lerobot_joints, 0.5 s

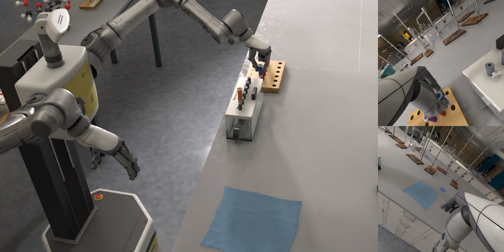R joints 99 107 -72 90 -76 79 -172, 520 -498 304, 0 0 -100, 100 0 0, 104, tips 9 -10 133, 25 112 135, 7 113 135, -11 113 131. L joints 108 70 -115 92 86 -40 49, 772 373 111, 1 0 -100, -100 0 -1, 1, tips 17 -38 133, 18 -62 135, 7 -49 68, -11 -47 61. Torso joints 642. Base. Camera 1076 -1348 1184, -28 74 -61, 95 28 -9
{"right_j1.pos": 99.5, "right_j2.pos": 107.0, "right_j3.pos": -72.2, "right_j4.pos": 89.9, "right_j5.pos": -76.2, "right_j6.pos": 79.2, "right_j7.pos": -172.0, "right_grip.pos": 100, "right_thumb_x.pos": 8.8, "right_thumb_y.pos": -10.0, "right_thumb_z.pos": 133.1, "right_index_x.pos": 24.9, "right_index_y.pos": 112.3, "right_index_z.pos": 134.9, "right_middle_x.pos": 6.5, "right_middle_y.pos": 112.7, "right_middle_z.pos": 135.3, "right_ring_x.pos": -11.4, "right_ring_y.pos": 113.1, "right_ring_z.pos": 131.3, "left_j1.pos": 108.4, "left_j2.pos": 70.2, "left_j3.pos": -115.3, "left_j4.pos": 91.9, "left_j5.pos": 86.3, "left_j6.pos": -40.3, "left_j7.pos": 49.2, "left_grip.pos": 1, "left_thumb_x.pos": 16.5, "left_thumb_y.pos": -37.6, "left_thumb_z.pos": 133.2, "left_index_x.pos": 17.8, "left_index_y.pos": -61.6, "left_index_z.pos": 135.2, "left_middle_x.pos": 7.1, "left_middle_y.pos": -48.6, "left_middle_z.pos": 68.3, "left_ring_x.pos": -11.1, "left_ring_y.pos": -46.5, "left_ring_z.pos": 60.7, "t1.pos": 641.9, "forward.pos": 0.0, "left.pos": 0.0, "turn_left.pos": 0.0}

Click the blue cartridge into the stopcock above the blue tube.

{"right_j1.pos": 99.4, "right_j2.pos": 107.0, "right_j3.pos": -72.2, "right_j4.pos": 89.9, "right_j5.pos": -76.2, "right_j6.pos": 79.1, "right_j7.pos": -172.0, "right_grip.pos": 100, "right_thumb_x.pos": 8.8, "right_thumb_y.pos": -9.9, "right_thumb_z.pos": 133.1, "right_index_x.pos": 24.9, "right_index_y.pos": 112.2, "right_index_z.pos": 134.9, "right_middle_x.pos": 6.5, "right_middle_y.pos": 112.7, "right_middle_z.pos": 135.4, "right_ring_x.pos": -11.4, "right_ring_y.pos": 113.0, "right_ring_z.pos": 131.4, "left_j1.pos": 117.2, "left_j2.pos": 66.2, "left_j3.pos": -111.0, "left_j4.pos": 91.2, "left_j5.pos": 93.1, "left_j6.pos": -51.5, "left_j7.pos": 49.9, "left_grip.pos": 0, "left_thumb_x.pos": 20.3, "left_thumb_y.pos": -72.5, "left_thumb_z.pos": 115.6, "left_index_x.pos": 24.4, "left_index_y.pos": -25.9, "left_index_z.pos": 115.1, "left_middle_x.pos": 7.1, "left_middle_y.pos": -48.6, "left_middle_z.pos": 68.1, "left_ring_x.pos": -11.1, "left_ring_y.pos": -46.0, "left_ring_z.pos": 60.5, "t1.pos": 642.3, "forward.pos": 0.2, "left.pos": -0.1, "turn_left.pos": 0.0}
